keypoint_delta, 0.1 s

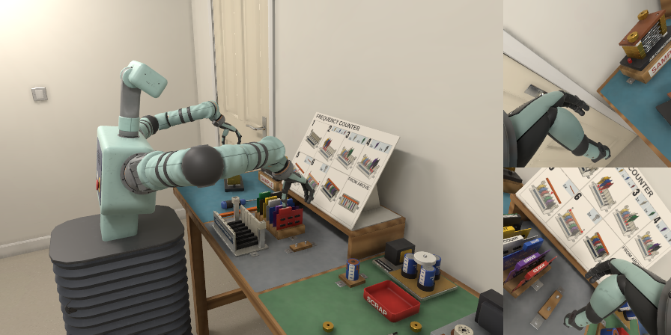R 124 495 1080, 0 100 0, 91 0 42, 66, tips 12 0 104, 17 79 105, 3 78 105. L -110 512 1804, 0 100 0, -91 0 -41, 66, tips 13 0 104, 18 -78 105, 3 -79 106. Base. Camera 658, -1 33 94, 100 2 0

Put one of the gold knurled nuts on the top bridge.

R500500499504500502496500498t500500500i500500500m500500500 L500499499t500500500i500501500m500500500 B496446499
